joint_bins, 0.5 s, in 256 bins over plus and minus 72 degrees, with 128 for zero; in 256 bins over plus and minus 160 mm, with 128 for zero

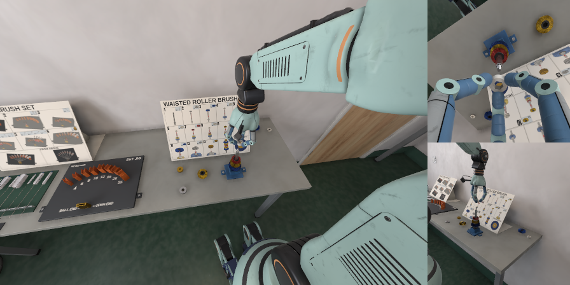R joints 5 -8 115 1 63 -25, 340 -31 229, -1 -1 -100, 94 33 -1, 20, tips 0 -18 146, 15 9 146, -16 8 146. Torso joints 189. Base. Camera 50 183 634, 60 -22 -77, -35 -94 0

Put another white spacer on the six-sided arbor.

128 131 132 129 121 111 9 128 128 128 128 128 128 128 128 128 128 128 128 128
